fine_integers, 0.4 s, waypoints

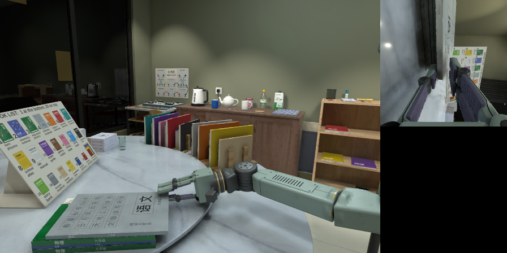R 944 -153 41, 97 -16 -19, 19 -3 98, 22. Base. Camera 1038 490 379, -25 -95 -21, -97 25 1
94422,-15316,4144,14286,12163,10028,2185,0,0,0

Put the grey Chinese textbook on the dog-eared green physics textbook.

91737,-10807,4825,14337,12110,9984,2183,2,11,2
